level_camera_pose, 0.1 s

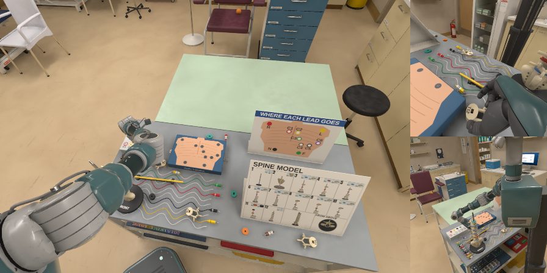R -274 903 512, 48 87 6, 13 0 -99, 31, tips 15 15 124, 15 79 125, 6 43 74, -10 40 66, -21 39 60. Base. Camera 969, -4 82 58, 100 5 0
R431726378548587506513500401031t500500500i500500500m500500500r500500500l500500500 B500500500

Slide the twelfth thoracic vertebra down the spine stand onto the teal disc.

R432726378548587508516500401031
